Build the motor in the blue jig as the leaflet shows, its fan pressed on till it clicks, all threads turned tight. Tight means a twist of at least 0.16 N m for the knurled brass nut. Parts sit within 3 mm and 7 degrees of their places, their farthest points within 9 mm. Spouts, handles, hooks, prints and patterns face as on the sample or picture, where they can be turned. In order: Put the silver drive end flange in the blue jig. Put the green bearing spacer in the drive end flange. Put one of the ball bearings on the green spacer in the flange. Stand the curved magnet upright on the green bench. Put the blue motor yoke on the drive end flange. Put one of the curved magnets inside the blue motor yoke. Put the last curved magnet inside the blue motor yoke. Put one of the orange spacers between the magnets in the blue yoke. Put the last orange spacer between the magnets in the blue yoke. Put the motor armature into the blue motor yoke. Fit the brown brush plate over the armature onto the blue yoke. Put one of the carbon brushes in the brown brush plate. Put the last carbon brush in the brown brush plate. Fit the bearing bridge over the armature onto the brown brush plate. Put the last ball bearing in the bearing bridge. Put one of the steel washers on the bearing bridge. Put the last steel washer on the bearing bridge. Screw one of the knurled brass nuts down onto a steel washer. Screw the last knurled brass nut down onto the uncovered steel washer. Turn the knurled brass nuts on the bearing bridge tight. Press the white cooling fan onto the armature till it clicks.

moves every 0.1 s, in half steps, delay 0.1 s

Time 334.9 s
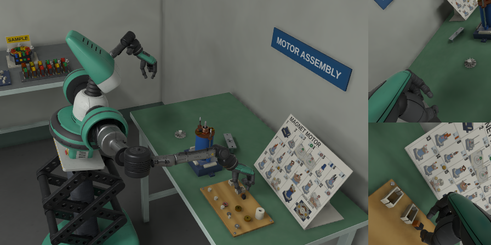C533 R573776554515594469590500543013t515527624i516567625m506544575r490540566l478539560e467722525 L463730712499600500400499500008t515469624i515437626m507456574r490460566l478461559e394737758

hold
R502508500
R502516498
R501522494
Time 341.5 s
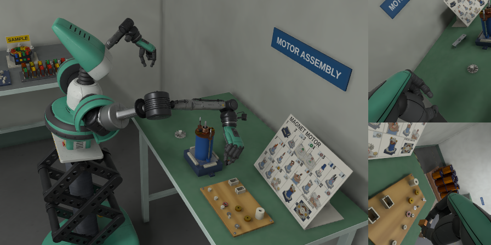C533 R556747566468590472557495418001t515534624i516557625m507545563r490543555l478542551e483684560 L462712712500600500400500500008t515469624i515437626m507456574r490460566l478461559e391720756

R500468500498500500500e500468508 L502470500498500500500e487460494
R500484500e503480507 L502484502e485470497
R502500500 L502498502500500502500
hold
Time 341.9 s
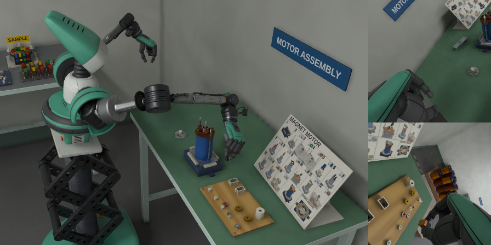C533 R555742566467590471557494418001t515534624i516557625m507545563r490543555l478542551e483677561 L463707712499600499400499500008t515469624i515437626m507456574r490460566l478461559e389712755

Rt502512496 L502500500500500500500
L500496500
hold
B500502505
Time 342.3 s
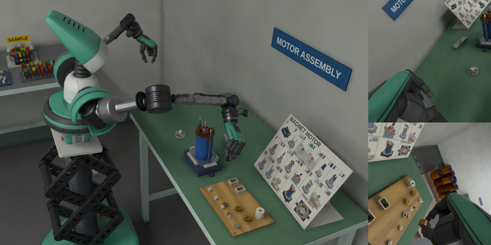C533 R556743566467590471557494418001t516535624i516557625m507545563r490543555l478542551e484678561 L463707712499600500400499500008t515469624i515437626m507456574r490460566l478461559e389712755

L498498500 B500507518
B501514535
B501520550
B501523559
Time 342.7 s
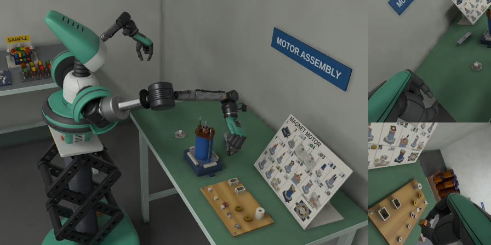C533 R559743581469590470562495422001t516535624i516557625m507545563r490543555l478542551e486678569 L456707720499600500400499493008t515469624i515437626m507456574r490460566l478461559e381712757

B500523560
B500521554
B500516541
B501508523
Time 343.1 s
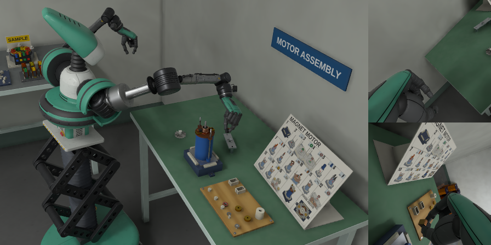C533 R559742621475590464575494434001t516535624i516557625m507545563r490543555l478542551e491678596 L434707741499600499403499476008t515469624i515437626m507456574r490460566l478461559e355712763

hold
hold
hold
hold
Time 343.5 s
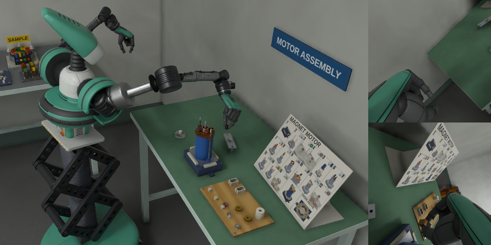C533 R560743625476590464576494435001t516535624i516557625m507545563r490543555l478542551e491678602 L432707742499600499403499474008t515469624i515437626m507456574r490460566l478461559e349712763

R494494503500500500500
hold
hold
hold
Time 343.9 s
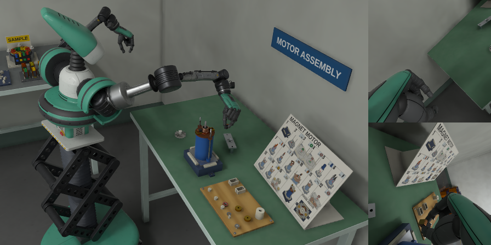C533 R559742626476590464576494435001t516535624i516557625m507545563r490543555l478542551e491677602 L431707742499600499403499474008t515469624i515437626m507456574r490460566l478461559e349712763

R493496493502506500500
R482488489504512497500
R468480484506522497500
R457476478507528497500
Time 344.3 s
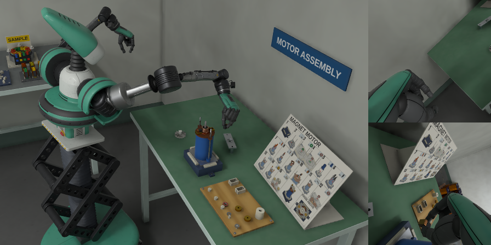C533 R557741624475591467572495431001t516535624i516557625m507545563r490543555l478542551e491677600 L432707742499600499403499474008t515469624i515437626m507456574r490460566l478461559e349712763

R454472474507532495500
R454472472507534495500
R454474472507534497500
R455478476507530497500e483486465
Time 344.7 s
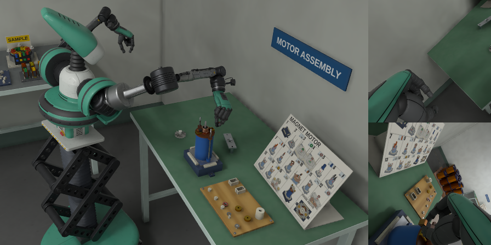C533 R547735619473594479553497415001t516535624i516557625m507545563r490543555l478542551e488674591 L432707742499600499403499474008t515469624i515437626m507456574r490460566l478461559e349712763

R471494485504520497500e486486482
R486510492502510500500e495492497
R496512499
R500506500
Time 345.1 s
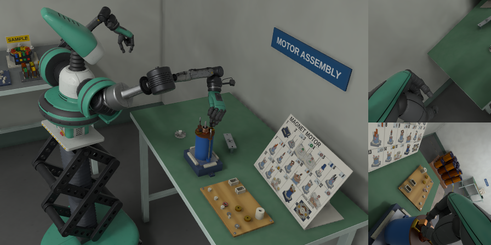C533 R542735616472595486542499409001t516535624i516557625m507545563r490543555l478542551e485671586 L431707742499600499403499474008t515469624i515437626m507456574r490460566l478461559e349712763

hold
hold
R496502499
R493506497500502502500
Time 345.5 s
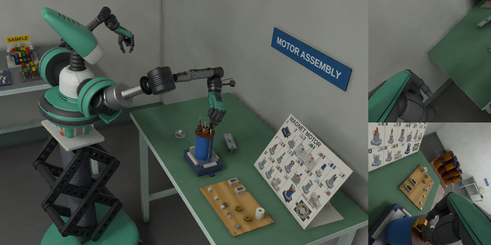C533 R542736616472595486542499409001t516535624i516557625m507545563r490543555l478542551e485671587 L432707742499600499403499474008t515469624i515437626m507456574r490460566l478461559e349712763

R493510495500504502500
R493512495500504500500
R495512497
R498510498
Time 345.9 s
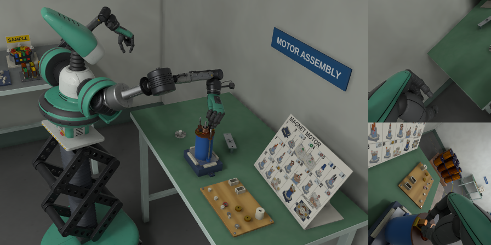C533 R540738615471595486540499408001t516535624i516557625m507545563r490543555l478542551e485672586 L432707742499600499403499474008t515469624i515437626m507456574r490460566l478461559e349712763

R500510500
R500508500
hold
hold
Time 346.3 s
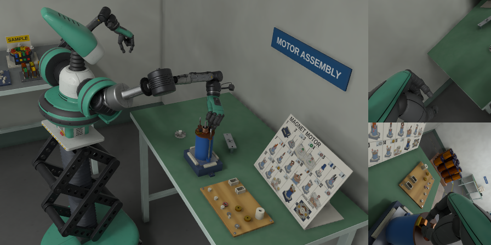C533 R540740615471595486540499408001t516535624i516557625m507545563r490543555l478542551e486673586 L431707742499600499403499474008t515469624i515437626m507456574r490460566l478461559e349712763

Rt501506498i501495498
Rt500499500i500499500
Ri500501500
Rt500498500i500501500
Rt500498500i500502500
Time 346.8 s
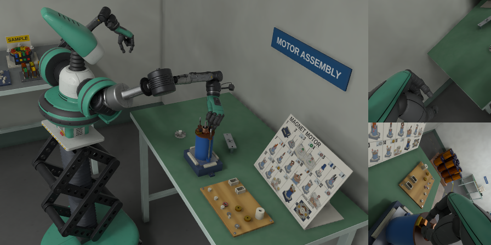C533 R540740615471595486540499408003t515533624i516558626m507545563r490543555l478542551e486673586 L431707742499600499403499474008t515469624i515437626m507456574r490460566l478461559e349712763

Rt500497500i499503500
Rt500495500i499506500m500499504r500498504l500499503
hold
Rt500499500m500499508r500498507l501498506
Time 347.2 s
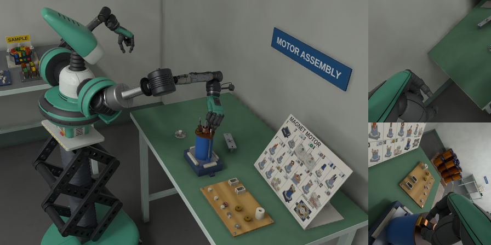C533 R540740615471595486540499408008t515530624i515562626m507545564r490542556l478542552e486673585 L432707742499600499403499474008t515469624i515437626m507456574r490460566l478461559e349712763

Rm500500505l500499503
Rm500501504r500500504l500500503
Rm499500502r500500502l500500502
Rm499500502r500500502
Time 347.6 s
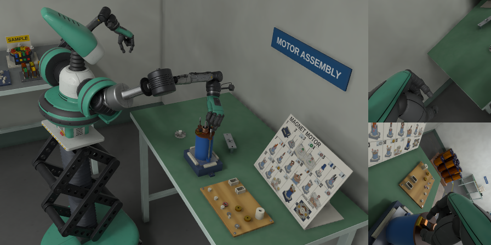C533 R540740615471595486540499408011t515529624i515565626m507544571r490541564l478540557e486673585 L431707742499600499403499474008t515469624i515437626m507456574r490460566l478461559e349712763

Rm500500502r500500502
Rm500500502l500500501
R500494500
R500486500l501499501
R500474500
R500460500
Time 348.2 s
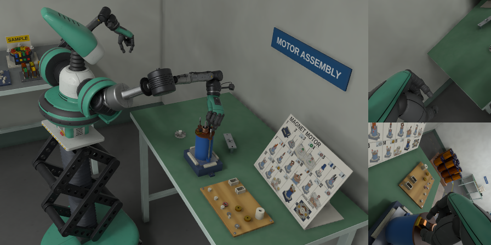C533 R540739615471595486540499408010t515529624i515565626m506544574r490541566l478540559e486672585 L432707742499600499403499474008t515469624i515437626m507456574r490460566l478461559e349712763

R500458500
R500466500
R500482500
R500492500
